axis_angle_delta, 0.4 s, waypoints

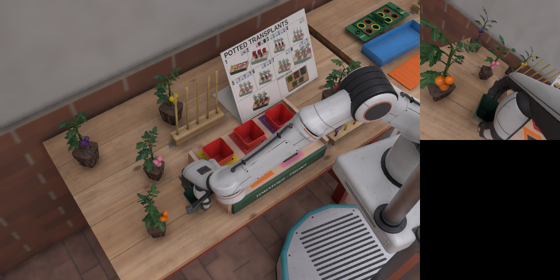R 271 619 876, 0 1 -100, 98 18 0, 63, tips 21 23 176, 34 107 178, 9 107 178, -14 60 79, -31 60 72. Base. Camera -356 825 2119, 54 -21 -82, -37 -93 0

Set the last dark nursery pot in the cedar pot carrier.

position: 0.6 -3.7 8.6; rotation: -0.11 0.00 0.99 0.5; gripper: 4.8; thumb: 0.0 1.0 -0.1; index: -0.1 -0.6 -0.1; middle: 0.0 -0.5 -0.1; ring: 0.0 0.0 0.0; little: 0.1 0.0 0.0
base: 0.0 0.0 0.0
